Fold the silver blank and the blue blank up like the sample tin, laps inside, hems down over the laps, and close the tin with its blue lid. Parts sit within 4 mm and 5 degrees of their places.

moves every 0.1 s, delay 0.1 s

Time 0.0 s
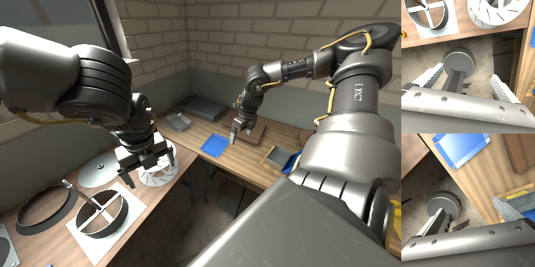C541 R548615372499600500582501558110e596517344 L463590306500600500581500558110e423491263 E464541

hold
B500500497
B500500489
B500500478
B500500466
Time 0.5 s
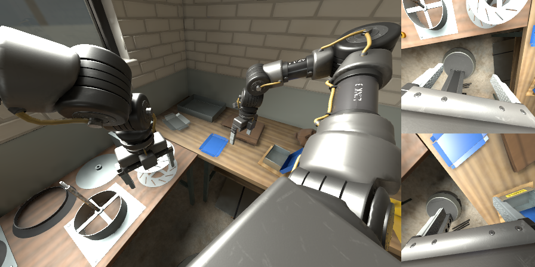C541 R548614372500600500582500558110e597517344 L463590306500600500581500558110e424491263 E464541

R502500500 B500500456
R502500499 L502500500 B500500447
R502500499 B500500440
B500500433
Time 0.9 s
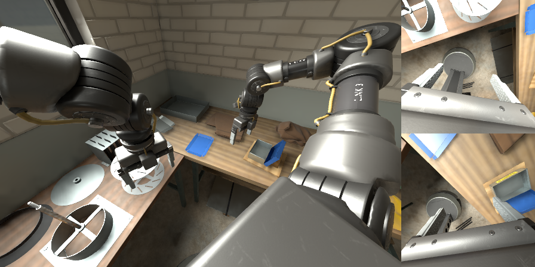C541 R548615371499600500582501558110e596518344 L463590306500600500581500558110e424491263 E464541

B500500428
B500500424
L501499500 B500500422
B500500420
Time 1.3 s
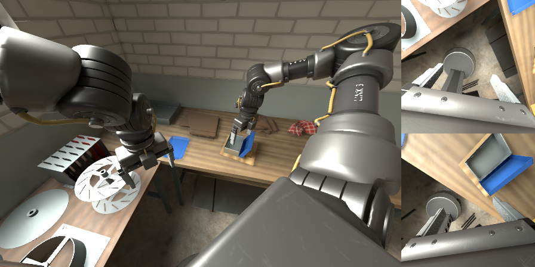C541 R548615371499600500582501558110e597518344 L463590306500600500581500558110e424491263 E464541

R501499499 B500500420
B500500424
B500500427
R499500500 B500500433
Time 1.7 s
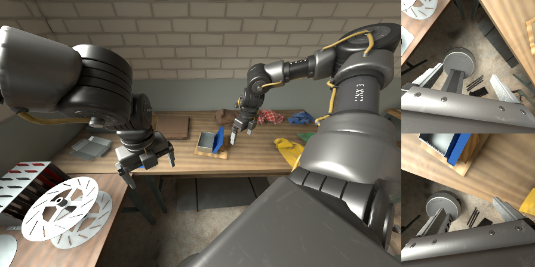C541 R549614371499600500582501558110e597518344 L463590306500600500581500558110e423491263 E464541

B500500439
B500500447
L499500499 B500500457
R498499499 B500500466
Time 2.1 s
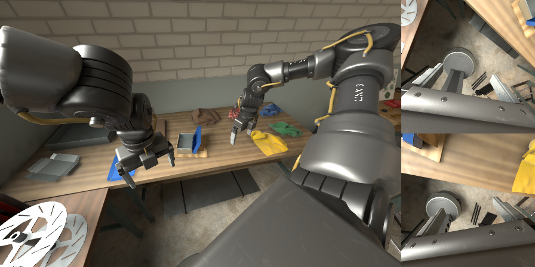C541 R548615372499600500582501558110e596518344 L463590306500600500581500558110e423491263 E464541

B500500478
R498500500 B500500489
R498500500 L498500499 B504500498
B513500504
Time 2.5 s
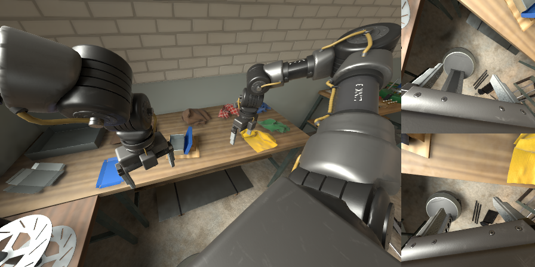C541 R548615372499600500582501558110e596518345 L463590306500600500581500558110e423491264 E464541

R498500501 L498501501 B525500508
B538500511
B548501514
B557501517
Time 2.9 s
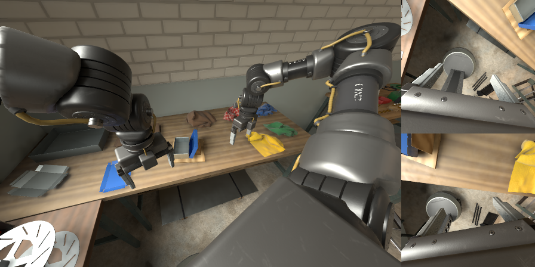C541 R548614372499600500582501558110e596518345 L463590306500600500581500558110e423491264 E464541

B562501517
B564501516
B563501518
B561501517
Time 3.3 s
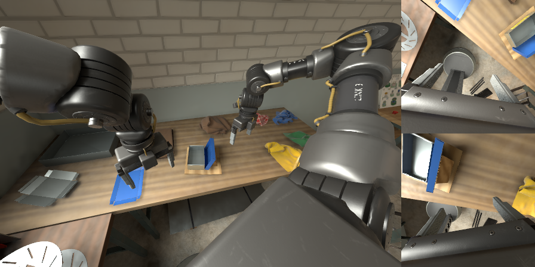C541 R548615372499600500582501558110e596517344 L463590306500600500581500558110e423491263 E464541

B555501515
B547501513
B536500509
B524500505
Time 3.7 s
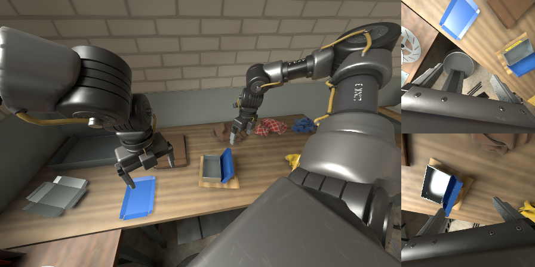C541 R548615371500600500582501558110e597517343 L463590306500600500581500558110e424491262 E464541

B511500503
hold
hold
hold
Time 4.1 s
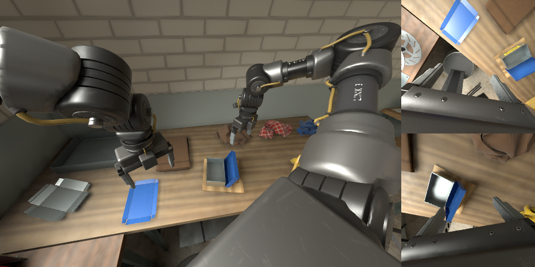C541 R548614372499600500582501558110e596517345 L463590306500600500581500558110e423491264 E464541

hold
hold
hold
hold
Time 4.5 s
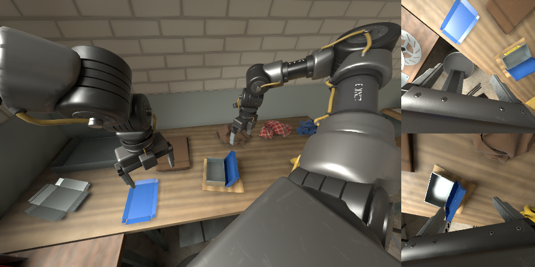C541 R548615372499600500582501558110e596517344 L463590306500600500581500558110e424491263 E464541

E501500
E514503
E541508
E575515
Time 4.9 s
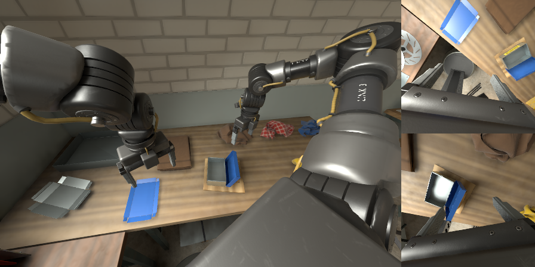C542 R556614369499600500585501553110e602517339 L467590308500600500584500554110e425491267 E467542

E603520
E615522
E608521
E583516
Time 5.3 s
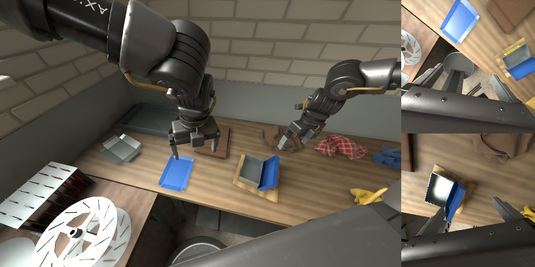C547 R611613331499600500599501511110e640515284 L505588315500600500599500512110e449489297 E493547

hold
hold
hold
hold
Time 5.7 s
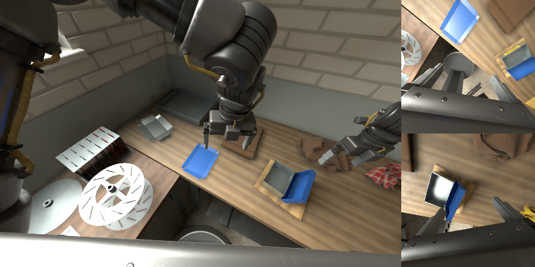C549 R626612311499600500600501494110e646515260 L519587313500600500600500495110e461488304 E503549

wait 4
R501499499
R502499498501499500500
R504498496502497501500
R506498494502495501500e505501486
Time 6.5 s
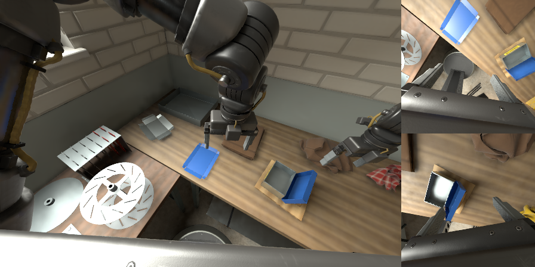C549 R627612311499600501600501495110e648516257 L519587313500600500600500495110e461488304 E503549

R508498493503494501500e505500483
R507498492504494502500e506503479
R506499491504492502500e508507476
R505501490504490502500e508510477
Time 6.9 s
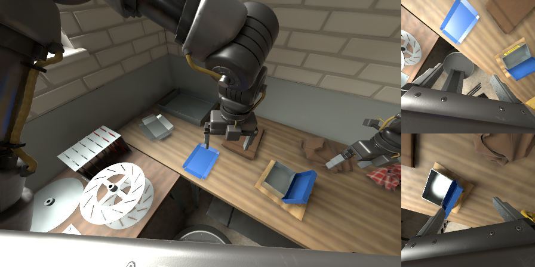C549 R629611308496600506600503504110e650517249 L519588313500600500600500495110e461488304 E503549

R504502491505489503500e509513474
R500504492506487504500e510518473
R496506493507486504500e509520475
R492508495508484504500
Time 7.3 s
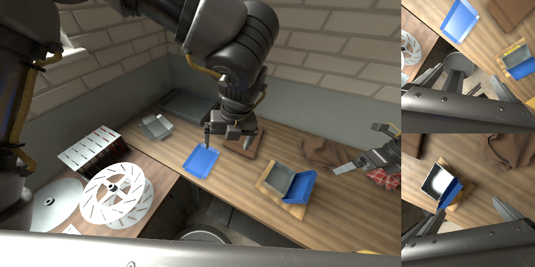C549 R630612304490599513597507522110e654524238 L519587313500600500600500495110e461488304 E503549

R487509498508483504500
R483509501509481504500e507529485
R479509504509480504500e507531489
R476508507510479504500e505530494
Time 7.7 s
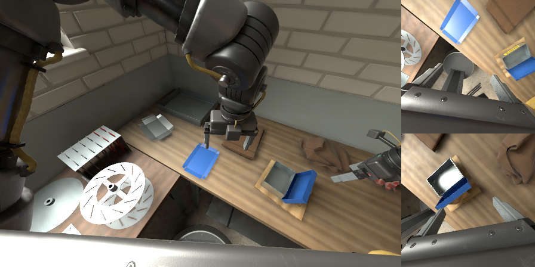C549 R624616304480595522588508547110e657536232 L519587313500600500600500495110e461488304 E503549

R473507508510479503500e504529499
R472505510510479503500e503527503
R471503511510479502500e502526508
R471502511510480501500e501522509
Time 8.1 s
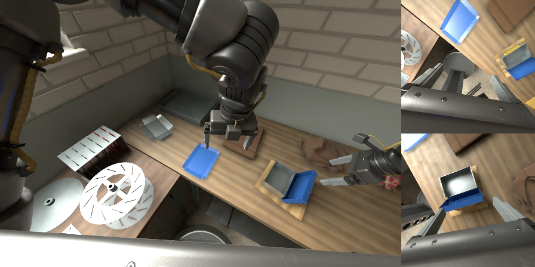C549 R613619308468591527569503573110e658547233 L519587313500600500600500495110e461488304 E503549

R472500512510481501500
R475500510509483500500
R477498509509485500500e499512510 Le500500500
R480497508508487500500e500508509
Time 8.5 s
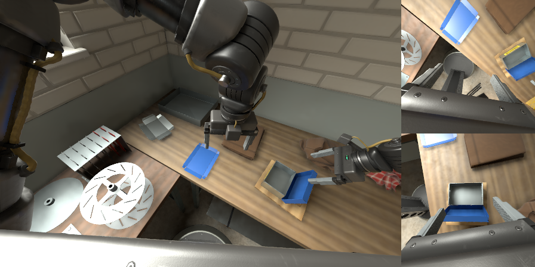C549 R602619312460587530547491588110e658555237 L519587313500600500600500495110e461488304 E503549

R484497507506489500500e500506509
R488499504504492499500e500504508
R493499503503495500500
R497499502
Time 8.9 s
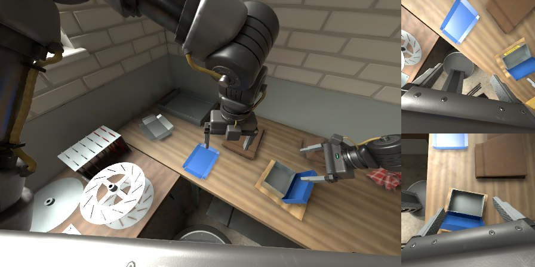C549 R596618315456584531533483593110e658556240 L519587313500600500600500495110e461488304 E503549

R499499500500499500500
hold
hold
hold
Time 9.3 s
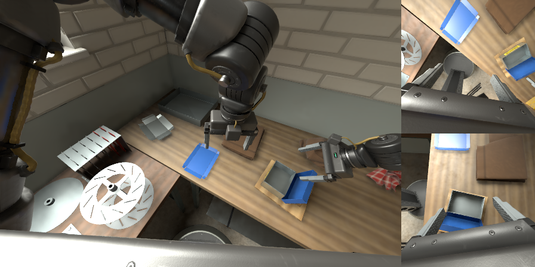C549 R595618315455584531532483593110e658557241 L519587313500600500600500495110e461488304 E503549

R490501503500500499490 L492503501500492500500
R480502507499499497500 L485505501500483500500
R472503510497499496500 L479507503500478500500
R468503512497499496500 L477509504500475500500
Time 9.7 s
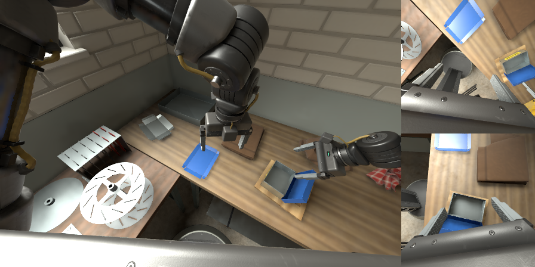C549 R588618317458586529531484594100e656563250 L514589313500600500599500515110e456490307 E503549

R462504513497498496500e483516554 L473510504500470500500
R457506513496498495500e477506563 L470511503501466500500
R452507516496498493500e470496571 L465513503501461500500
R446508518495499493500e460488576 L460515504500456501500
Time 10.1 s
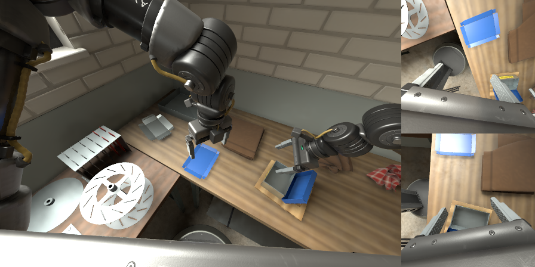C549 R571621323463590523527486595100e646567276 L501594315500600501581500559110e446493312 E503549

R440510520495500492500e449479579 L455516505500450501500
R436512521495500491500e438472577 L453517506500447501500
R434514522494501491500e425463573 L451518505500445501500
R433517522494503491500e417462563 L450519504500444501500e458514506
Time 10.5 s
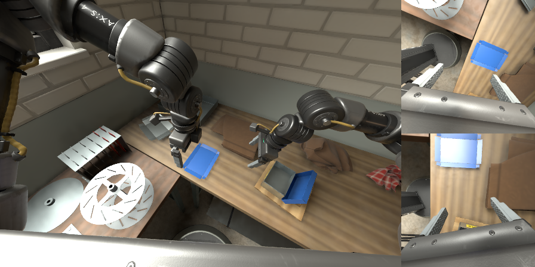C549 R545626332475595516526491596100e621556308 L482601317498600500517500598110e430498317 E503549

R436519521495505491500e413472550 L451518504500444501500e458513504
R438521521495506492500e412484538 L453517505500445501500e458513503
R443524519495506493500e418500526 L456516504500449501500e459515500
R449526517495506494500e426512517 L460515504500453501500e462514498
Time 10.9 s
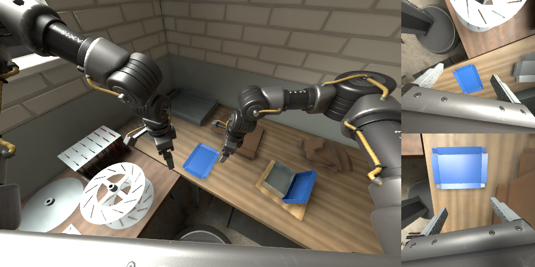C549 R519635341488599510533495594100e585548325 L462609319498600498443500582110e413504318 E503549

R456529513495507494500e434519510 L464513503500458501500e465513496
R463529510495507495500e442520504 L468512503500463501500
R472530507496507496500 L473510503500468501500e468519497
R481529505497507497500 L477509502500473500500e470521496
